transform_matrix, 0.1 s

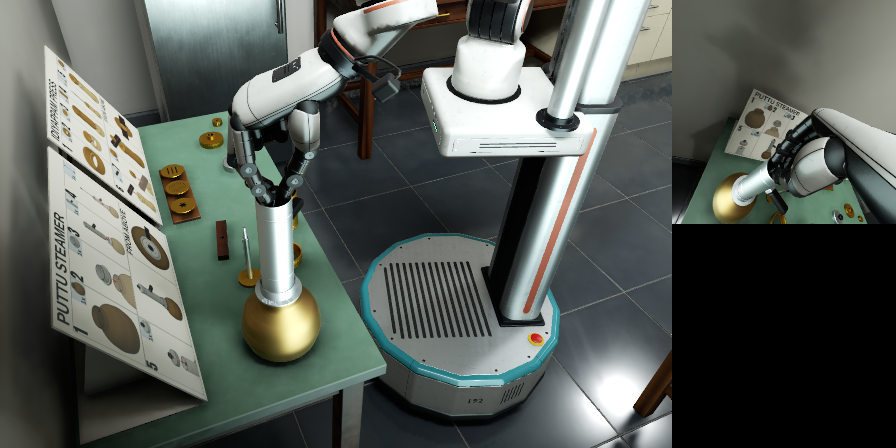R 514 551 1136, 7 1 -100, 100 0 7, 3, tips 21 51 177, 34 76 178, 9 76 178, -14 61 79, -31 59 72. Base. Camera 457 1158 1598, -4 -75 -66, -100 4 1
matrix: -0.001 0.997 0.074 0.514 1.000 0.001 0.007 0.551 0.007 0.074 -0.997 1.136; gripper: 0.003; thumb: 0.021 0.051 0.177; index: 0.034 0.076 0.178; middle: 0.009 0.076 0.178; ring: -0.014 0.061 0.079; little: -0.031 0.059 0.072
base: 0.000 0.000 0.000

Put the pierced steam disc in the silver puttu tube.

matrix: -0.002 0.997 0.073 0.514 1.000 0.001 0.007 0.551 0.007 0.073 -0.997 1.137; gripper: 0.006; thumb: 0.021 0.049 0.177; index: 0.034 0.078 0.178; middle: 0.009 0.078 0.178; little: -0.030 0.059 0.073
